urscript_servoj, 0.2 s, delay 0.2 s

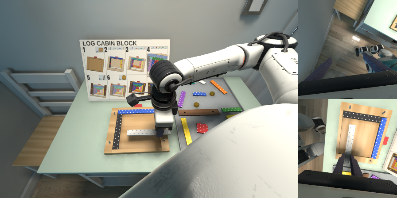R joints 79 59 -89 136 -100 89 19, 311 -213 77, 0 -1 -100, 85 -53 0, 22. L joints 33 121 -10 124 126 -96 24, 260 402 307, 0 0 -100, 0 -100 0, 128. Torso joints 356. Base. Head -34 48. Camera 135 -45 523, 55 -38 -74, -56 -83 0
servoj([1.3790, 1.0378, -1.5465, 2.3712, -1.7424, 1.5478, 0.3255]) # right
rq_move(211) # right
servoj([0.5782, 2.1042, -0.1668, 2.1623, 2.2020, -1.6797, 0.4274]) # left
rq_move(0) # left
set_torso([0.356])
set_base([0.000, 0.000, 0.0000])
set_head([-0.5995, 0.8370])

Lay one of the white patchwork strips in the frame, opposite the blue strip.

servoj([1.3309, 0.8727, -1.5714, 2.3513, -1.8124, 1.5473, 0.4723]) # right
rq_move(254) # right
servoj([0.5793, 2.1043, -0.1678, 2.1623, 2.2026, -1.6797, 0.4272]) # left
set_head([-0.5979, 0.8371])
